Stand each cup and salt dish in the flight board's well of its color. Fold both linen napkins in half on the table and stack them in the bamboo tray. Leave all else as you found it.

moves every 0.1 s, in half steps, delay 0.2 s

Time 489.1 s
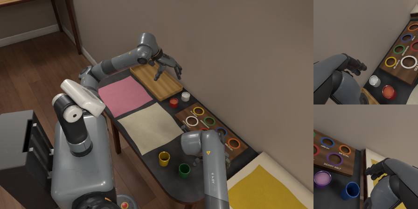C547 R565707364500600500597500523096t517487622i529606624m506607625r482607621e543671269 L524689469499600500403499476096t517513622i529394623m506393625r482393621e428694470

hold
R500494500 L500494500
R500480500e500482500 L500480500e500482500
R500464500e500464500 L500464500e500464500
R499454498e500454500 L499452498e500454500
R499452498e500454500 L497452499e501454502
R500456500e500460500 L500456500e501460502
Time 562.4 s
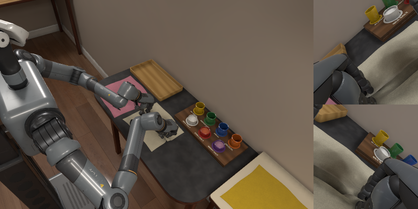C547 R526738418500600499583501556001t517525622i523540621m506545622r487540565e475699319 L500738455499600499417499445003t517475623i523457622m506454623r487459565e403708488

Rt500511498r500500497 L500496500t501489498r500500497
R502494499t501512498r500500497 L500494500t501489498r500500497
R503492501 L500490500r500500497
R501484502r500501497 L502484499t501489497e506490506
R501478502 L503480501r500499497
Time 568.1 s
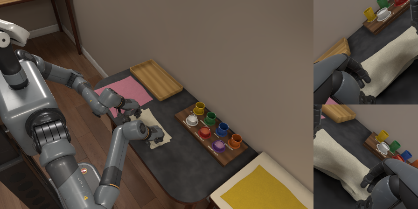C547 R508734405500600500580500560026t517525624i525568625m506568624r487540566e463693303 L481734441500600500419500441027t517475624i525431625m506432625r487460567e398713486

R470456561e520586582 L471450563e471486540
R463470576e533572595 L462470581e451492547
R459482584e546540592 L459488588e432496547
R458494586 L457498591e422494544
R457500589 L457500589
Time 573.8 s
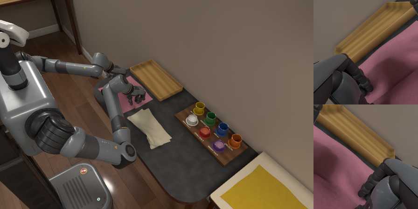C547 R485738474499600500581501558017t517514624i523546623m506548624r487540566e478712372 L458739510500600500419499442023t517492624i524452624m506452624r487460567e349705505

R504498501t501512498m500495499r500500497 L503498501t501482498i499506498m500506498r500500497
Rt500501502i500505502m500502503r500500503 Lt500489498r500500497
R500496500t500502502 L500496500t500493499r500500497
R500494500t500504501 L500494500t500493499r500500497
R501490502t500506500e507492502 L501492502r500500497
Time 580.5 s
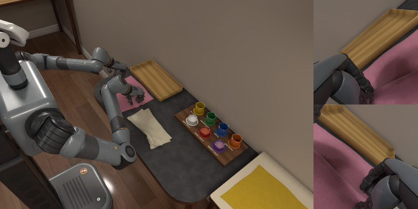C547 R483738473499600500581501558022t516521624i525560625m506560625r487540567e477712371 L460731511500600500419500442000t518467622i523456623m506457622r486457557e352703508

R508508504i500496500m500495500
R508508506i500496500m500495500
R508506504i500496500m500495500
R507506502i500496500m500495500
R507504502i500496500
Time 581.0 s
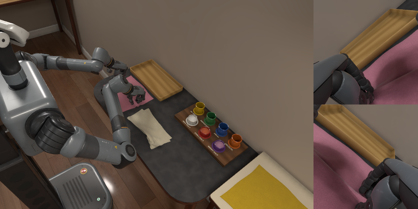C547 R484738474499600499581501558017t516520624i524553624m506552624r487540567e478712372 L460731511500600500419500442000t518467622i523456623m506457622r486457557e352703508

R504502501t501507500i500499500m500499500
R503500501t501513499i500497499m500498499r500500498
R503498501t501518497i500494498m500495497r500500497
Rt501517496i500495498m500493497r500500497
R502496499t501514496r500500497
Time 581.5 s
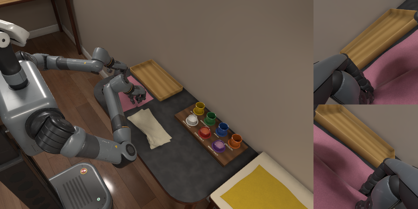C547 R485738474499600499581501558005t517526624i523546624m506548624r487540566e478712373 L460731511500600500419500442000t518467622i523456623m506457622r486457557e352703508

R500494500t501514496r500500497
R500490500i500494497r500500497
R503484501r500500497
R503478501r500500497
R503474501t501514496e511488507
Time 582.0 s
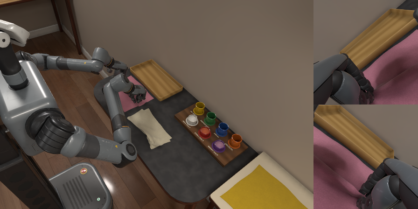C547 R486737474499600500581501558000t517530623i523547624m506545624r487540561e478711373 L460731511499600500419500442000t518467622i523456623m506457622r486457557e352703508

R503472503r500501498
R503482501
Rr500501499
Rr500501499
R500500500r500502499
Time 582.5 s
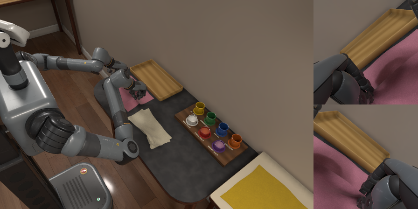C547 R487731475500600500581501558000t517531623i524547624m506546624r487541558e480709375 L460731511499600500419500442000t518467622i523456623m506457622r486457557e352703508

R501496502 L502496499
R506476504 L506476504
R514456510 L512456511
R523442517500498500500 L522442516
R531438523 L531438521500498500500
R537440527500498500500 L537438527
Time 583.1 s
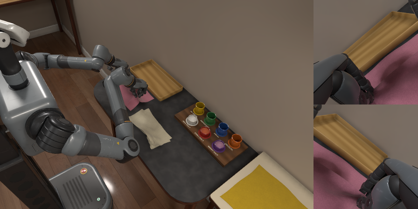C547 R488726476500600500581501558000t517531623i524547624m506546624r486543556e481707377 L461726512500600500419500442000t518467622i523456623m506457622r486457557e354701509

R540446529 L540446529500498500500
R537456527502498499500 L536456526
R529468522 L529468522
R515484512 L515482512
R503494503
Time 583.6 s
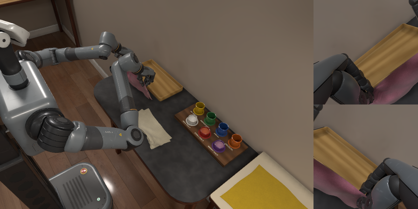C547 R498711483499600500580501560000t517531623i524547624m506546624r486543556e484699385 L471711519499600500420499440000t518467622i523456623m506457622r486457557e367696513

hold
hold
hold
hold
hold
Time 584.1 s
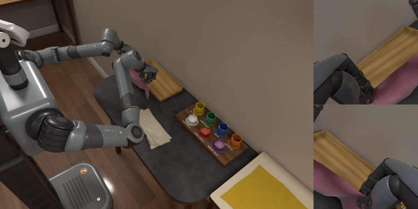C547 R499709485499600500580500560000t517531623i524547624m506546624r486543556e485697387 L473709521500600500420500440000t518467622i523456623m506457622r486457557e369695513

L500500500
hold
hold
hold
hold
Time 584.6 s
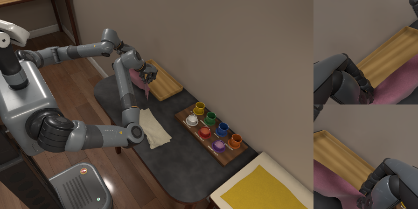C547 R500709485499600500580500560000t517531623i524547624m506546624r486543556e485697387 L473709521500600500420500440000t518467622i523456623m506457622r486457557e369695513

hold
R485512488 L485512488
R468526475e498520475 L468526475
R454538465e495528466 L454538465
R446546461 L446546461
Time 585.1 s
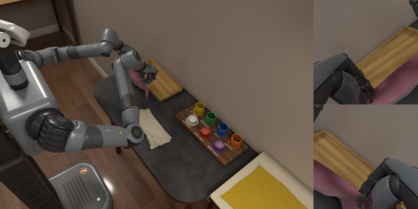C547 R499710484499600500580500560000t517531623i524547624m506546624r486543556e484698386 L472710520500600500420500440000t518467622i523456623m506457622r486457557e368695513

R445552458 L444552460
R446554459 L445554458e435514482
R446556459 L445556458
R445554458 L446554459
R446548459 L446550459500500500500
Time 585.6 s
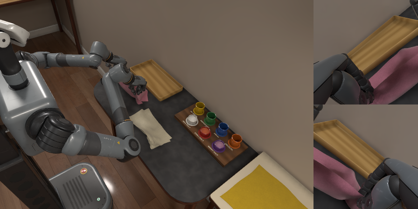C547 R485723474500600501580500560000t517531623i524547624m506546624r486543556e481708375 L458723510500600500420500440000t518467622i523456623m506457622r486457557e352701509

R446544461 L448544459
R457532466 L457532466
R468522475e493508481 L468522475m500501499
R483510487t501509498i500499500m500502499r500499502 L483512487t500497499i500496501m500495500r500501502
R492502494t500501500i501512502m500514501r500499505 L494504494t500503501i501487503m500483502r500502506
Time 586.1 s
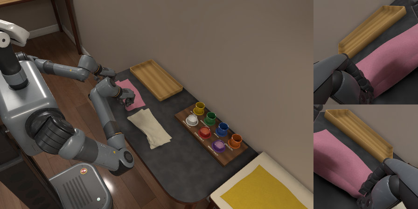C547 R471735463500600501580500560000t517531623i524548624m506546624r486543556e475716365 L444735499500600500420501440000t518467622i523456623m506458622r486457557e336703502

R497498497t500495500i502517501m500520501r500497508 L497498497t499507501i502480502m500479502r500501506
R495496498t499492501i502518500m500519501r500498508 L495496498i502480502m500481502r500501506
R494494496m500510500 L494492496t500505501i501485500m500489501r500501505
R494490496 L494490496i501492499
Rr500500501 Li500497499r500500502
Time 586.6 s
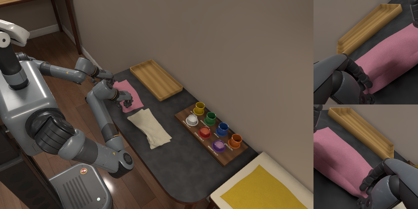C547 R468736461500600500580500560019t517528623i525563625m506564625r487540564e475716364 L441736497500600500420500440018t517472623i525439626m506437624r487459563e333703501

hold
L500500500
hold
R501496497t500499500i500502500m500502500 L501494497t500502500i500498500m500498500
R504474492t500494500i501507500m500507500 L506474492t500507500i501493500m500493500e516514497
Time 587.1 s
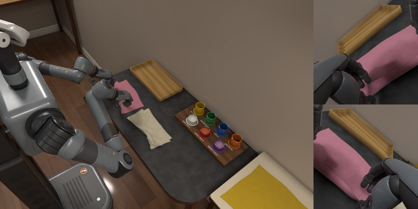C547 R467735460499600500580500560027t516525624i525568625m506568625r487540567e475716364 L440735496500600500420500440026t517475624i525432625m506432625r487460567e333702501

R509452489 L511450488e541574454
R521444474 L521444476e575604430
R543448447498500501500i500501500 L537452449497500503500e603572462
R559464427497500503500 L557462427498500505500e618530498
R569484417496500506500 L569480417498500505500e619514501
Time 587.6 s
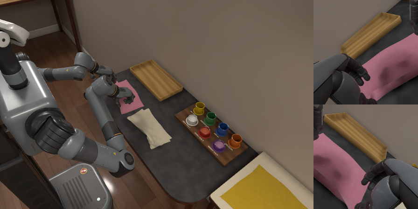C547 R470725456499600500580500560039t516519624i526575625m506575625r487540567e477714364 L443725492500600499420500440040t517481624i526425625m506425625r487460567e341715493

R570496415 L570496415498500505500e611508491
R569500413497500503500 L567502413497500503500e606506482
R567502413497500503500 L567502413497500503500e601502474
R567504413497500503500 L567502413497500503500e596498467
R569504413497502503500 L568502415497500503500
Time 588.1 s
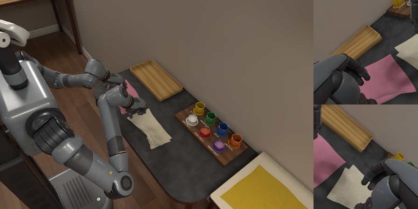C547 R487722435496600498580505560039t516519624i526575625m506575625r487540567e477710340 L460722472496600498420495440040t517481624i526425625m506425625r487460567e372720491

R568502415497502503500 L568502415497500503500
R564502421496500501500 L563502419495500504500e581482464
R556502430496500501500 L554502430e569468485
R540500450 L539502453e549468500
R519500476498500501500 L520500478e522480503
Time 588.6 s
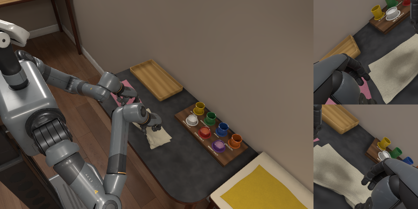C547 R506722410492600495580509560039t516519624i526575625m506575625r487540567e469704317 L479722446491599495420490440040t517482624i526425625m506425625r487460567e397717480

R504500494 Le503496503
hold
L498500501
R497510499501502497500 L497510499500502500500
R490534497507504491500 L493534498499504498500
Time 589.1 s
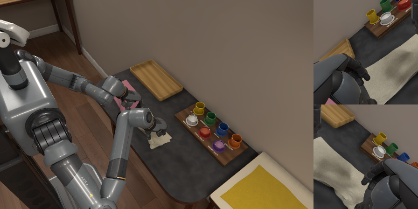C547 R510722406492599494580510560039t516519624i526575625m506575625r487540567e467702313 L483723442492600494420490440040t517482624i526425625m506425625r487460567e403713480

R487554498510504486500 L490552497501504497500
R489560498509506484500 L491556499503504497500
R492554496508504487500 L493552498503504497500
R497542499506502494500 L498540501
R500526500 L499524498
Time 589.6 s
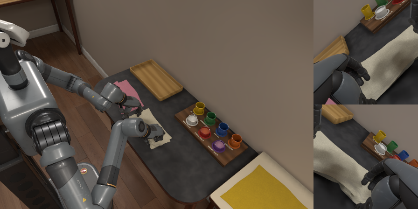C547 R508734405501600500582499557039t516519624i526575625m506575625r487540567e458706309 L481733442493600496418492443040t517482624i526425625m506425625r487460567e398716482

L495510498
L492502494
L487502492
L483502489
Rt501499499 L483502489i500501500
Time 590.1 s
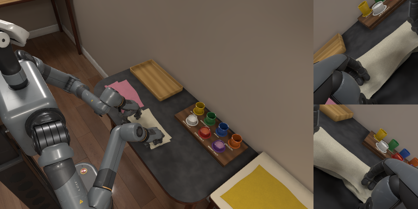C547 R508738405503600502582496557040t516519624i526575625m506575625r487540567e453707307 L480738441494600496418493443040t517482624i526425625m506425625r487460567e395717482

L483502489e494502502
R500504500 L485502488e495500504
L489502493
L494502496
Rt501500501
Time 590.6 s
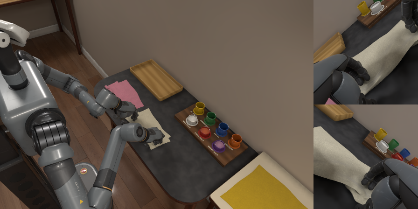C547 R508738405503600502582496557040t516518623i526575625m506575625r487540567e453707307 L476738438495600496418494443041t517482624i526425625m506425625r487460567e393718482

hold
hold
L503502503497500503500m500501500
L509500507496502506500
L514500510496502506500
L519500512496500506500
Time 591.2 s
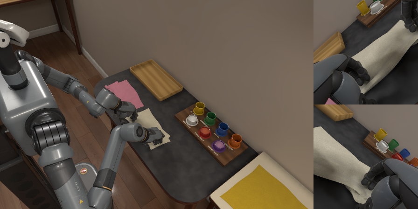C547 R508738405503600502582496557040t516519624i526575625m506575625r487540567e453707307 L476738438493600495418492443039t517482624i526426624m506426624r487460567e393718482

L522500514496500506500m500499500
Rt502499501 L522500516496500506500i500498501
L522500516496500506500m500498500
L520500516496500506500i500497500
L520500514i500496500
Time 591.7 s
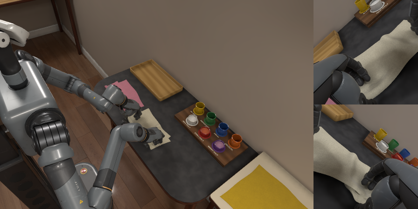C547 R508738405503600502582496557040t517519624i526575625m506575625r487540567e453707307 L481737441488599491418485444039t517482624i526427625m506426624r487460567e396717481

Rt502499500 L519500512
L514502510
L511502509i500497500
L506502506
Rt501499500 L503502503
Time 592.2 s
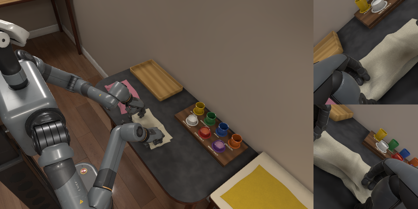C547 R508738405503600502582496557040t517519624i526575625m506575625r487540567e453707307 L485737444486599490418483445040t517482624i526426625m506425624r487460567e399715481

hold
Rt501499499 Li500498501
L500500500m500500501
L497494499503500497500
L495488498507500491500
Rt501499501 L487490492511498483500i500501500
L480498486514500480500m500500499
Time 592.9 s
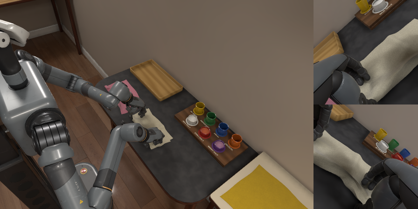C547 R508738405503600502582496557040t517518623i526575625m506575625r487540567e453707307 L486737445486599490418483445041t517482624i526424625m506425625r487460567e399715481

L481510488513500483500i500502499
L489516493509500489500
L496514495504500492500
Rt501502500i500497500m500497500 L499510498t500497500i500503500m500502500
R500504500t500505500i500495500m500495500 L501506502t500495500i500504500m500504500
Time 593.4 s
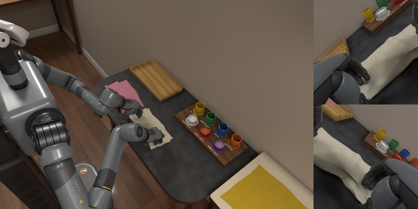C547 R508738405503600502582496557040t517518623i526575625m506575625r487540567e453707307 L482737442502600502418502443040t517482624i526425624m506425624r487460567e394717483

R503504501i500495500m500495500 L503504503i500504500m500504500
R506504504t500505500i500495500m500495500 L506504504t500495500i500504500m500504500
Rt500505500i500495500m500495500 L506504506t500494499i500504500m500504500
R508504504t500506500i500495500m500495500 L506504506i500504500m500504500
R508504504t501507500i500495500m500495500 L506504506t500494499i500504500m500504500
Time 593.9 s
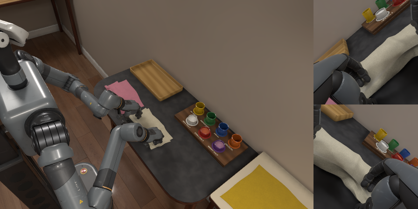C547 R508738405503600502582496557034t516519624i526570625m506570625r487540567e454707308 L482738442503600502418504443035t517481624i526429624m506429624r487460567e394717483

R508504504t501508500i499495500m500495500 L506504504t500496500i500504500m500504500
Rt501508499i499495500m500495500 L506502504t500496500i500504500m500504500
R506506504t500509499i499494500m500495500 L506502504t500496500i500504500m500504500
R506506504t500509499i499494500m500495500 L508504504t500495500i500504500m500504500
R508504504i499494500m500495500 L506504504t500495500i500504500m500504500e504494507
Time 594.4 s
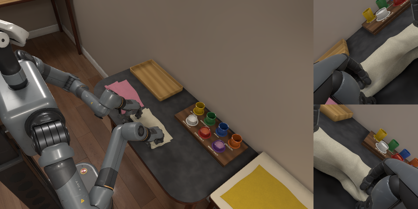C547 R509738406503600502582496557022t516523624i525561625m506561625r487540567e455707308 L483738443503600502418504443023t517476623i525436624m506436624r487460567e394717483

Rt501508500i499494500m500495500 L506504504t501494500i500504500m500504500
Rt501507500i499494500m500495500 Lt501493500i500504500m500504500
Rt501509500i499493499m500494500 L503502503t501492499i500505500m500504500
Rt501511499m500494500 Lt501491499i500505500m500505500
R504504501t501512499 Lt500493499i500505500m500505500
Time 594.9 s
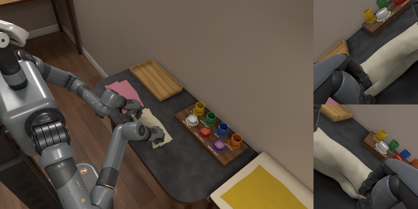C547 R510738407503600502582496557010t516528625i524553625m506554625r487540567e455708309 L484738444503600502418503443016t516474624i525442625m506441624r487460567e395716484

Rt501513498m500497499 Lt500495500i500505500m500505500
Rt501509498 Lt500495500i500505499m500505500
R504500501t501514496i500497499m500495498r500500499 L503496501t500495500i500505499m500505500
R505496502t502519494i500494497m500493496r500500497 L503492501t500494500
R505488502t502522493i499492497m500491495 L503486501
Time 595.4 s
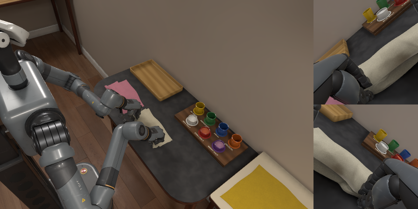C547 R510738407503600502582496557000t516532626i524548624m506549626r487540567e455708309 L484738444503600502418504443000t517465624i524448625m506449625r487460567e395716484

R503478501r500500497 L503480501t501491497i500505498m500504498r500500499
R501472502m500492496r500500497 L503472503t501486495i499508497m500507496r500500497
R501470502r500500497 L503470503t501482493i499510496m500509495
R503480501r500500497 L503482501t501482494r500500497
Rr500500497 Lm500508496r500500497
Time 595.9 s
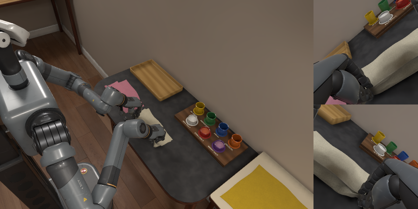C547 R511734407503600502582496557000t516533625i524549624m506548625r487540563e457707310 L485733444503600502418504443000t517464625i524449625m506451625r487460566e397715484

Lr500500497
Rr500501498 Lr500500497
R501496502 L499494503r500500497
R503472516r500501499 L503472514
R506446530r500501499 L505448528r500499498
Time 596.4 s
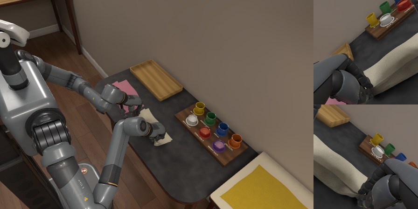C547 R511731407503600502582496557000t516533625i524549624m506548625r487541558e458707310 L486731445503600502418504443000t517463624i524449625m506451625r487460561e397715484

R509428544r500501499 L509430544r500499498
R509418556r500501499 L511420556e519468523
R508420567 L510420564r500499499e514466529
R508428573 L508428573
R509438581503498497500 L507438582503500497500r500499499
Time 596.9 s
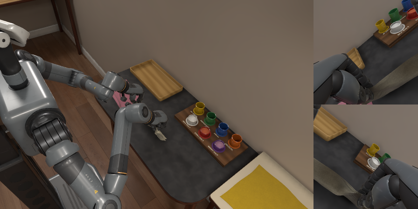C547 R513719414503600502582496556000t516533625i524549624m506548625r487542557e471705320 L487719452503600502418504443000t517463624i524449625m506452625r487459557e401710488

R508448590506498492500 L505450589506498492500
R506462597507498489500 L505462595509498489500
R505474600509500489500 L503474601509498489500
R504486602509500490500 L502486603507498491500
R502494603509498489500 L501494601507498491500
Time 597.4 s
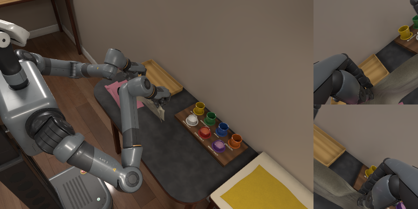C547 R516701439508600505582491557000t516533625i524549624m506549625r486543556e487701344 L490701476508600505418509443000t517463624i524449625m506452625r486458556e398704496

R502496603509498489500 L503496601509500489500e452492531
R504498602509498489500 L502498603509500489500e453492529
R504500604509498490500 L502498603509498489500e459492523
R506502604509498490500 L505500602509498489500
R512502602511498488500 L511502600509498489500
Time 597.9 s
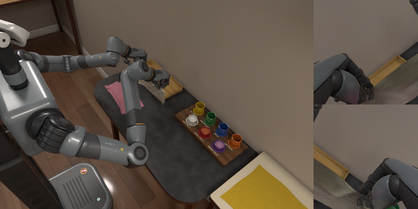C547 R517699467517598512580479557000t516533625i524549624m506549625r486543556e490697366 L491699504517598512420521444000t517463624i524449625m506452625r486458556e387701505

R519504599511498488500 L519504597507498489500
R531508597509498489500 L529506596507498489500
R541512594509498490500 L538510593509500489500
R548516583508500493500e485470560 L548514583506500492500
R552520571505500496500 L552514571502500495500
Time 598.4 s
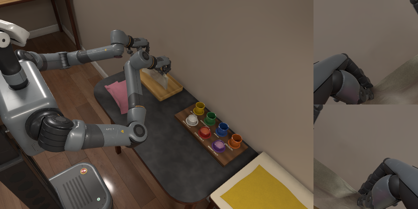C547 R521699492526595518576468556000t516533625i524549624m506549625r486543556e488692387 L495699529525595519423531444000t517463624i524449625m506451625r486458556e382699508

R550516553 L549512551
R539514533 L538510531
R522508516 L521504512
L507500502
hold
